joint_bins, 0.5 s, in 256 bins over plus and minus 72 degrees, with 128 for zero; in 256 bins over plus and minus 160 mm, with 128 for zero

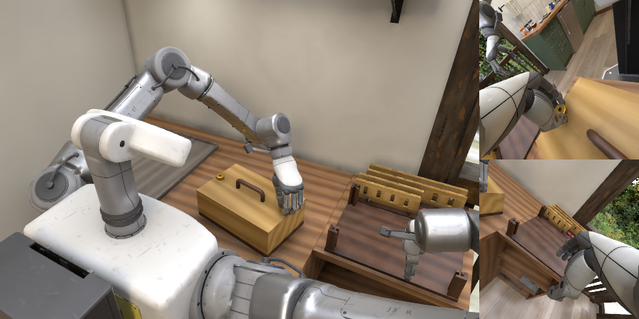R joints 42 122 -56 122 -82 31 -162, 447 -442 176, 0 0 -100, 100 9 0, 70, tips 12 8 134, 25 94 136, 6 94 135, -11 94 131. L joints 116 26 -131 87 7 48 66, 529 -95 126, 0 0 -100, 62 79 0, 18, tips 16 -33 134, 25 -68 135, 7 -68 135, -11 -64 131. Torso joints 643. Base. Camera -244 -403 866, 71 42 -57, 50 -87 -2

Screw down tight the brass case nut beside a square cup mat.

128 128 128 128 128 128 128 172 128 128 128 128 128 128 128 128 128 128 128 128 130 139 130 152 135 85 157 52 128 155 140 130 113 133 128 117 132 128 127 128 128 128 128 128
